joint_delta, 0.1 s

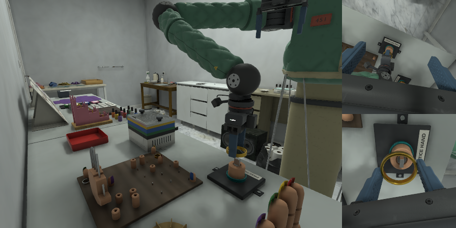R joints 91 40 -121 113 77 -62 -17, 653 -156 914, 0 0 -100, -100 -7 0, 60. L joints 143 3 -122 128 131 -44 92, 440 -134 1262, 0 0 -100, 0 100 0, 110. Torso joints 840. Base. Camera 1161 32 1167, -72 -64 -27, -66 75 -2

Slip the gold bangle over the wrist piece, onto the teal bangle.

R489496499497492505505490 L499499500499500500500500 B500500500
